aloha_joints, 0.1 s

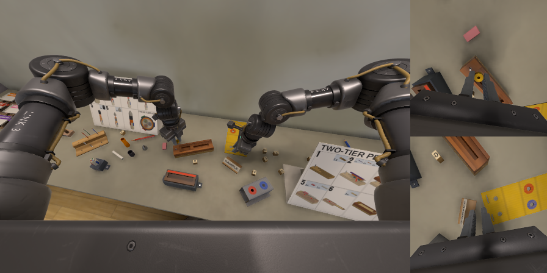R joints 93 30 -114 120 -55 -16 -80, 460 -142 98, 14 23 -96, 96 -28 8, 14. L joints 92 18 -110 98 -71 -1 40, 507 141 93, 0 0 -100, 77 -64 0, 19. Torso joints 770. Base. Head 0 54. Camera 124 0 656, 59 0 -81, 0 -100 0
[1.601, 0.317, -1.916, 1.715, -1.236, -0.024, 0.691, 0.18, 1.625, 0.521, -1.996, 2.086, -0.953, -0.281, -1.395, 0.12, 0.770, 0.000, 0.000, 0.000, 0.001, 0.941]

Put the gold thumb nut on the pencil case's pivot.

[1.603, 0.327, -1.937, 1.785, -1.219, -0.050, 0.894, 0.00, 1.617, 0.521, -1.999, 2.081, -0.948, -0.287, -1.402, 0.12, 0.774, 0.000, 0.000, 0.000, 0.001, 0.940]
